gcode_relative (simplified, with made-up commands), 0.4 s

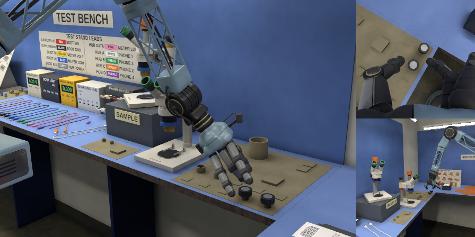R 718 -346 89, 24 -61 -76, -91 -40 3, 55, tips 0 -40 176, 30 125 157, 0 38 178, -30 124 157. Base. Camera -322 -855 599, 78 56 -29, 58 -82 -2

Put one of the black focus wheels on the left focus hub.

G91 G1 X2.1 Y4.5 Z-29.0 A0.7 B0.0 C0.5 S55.5
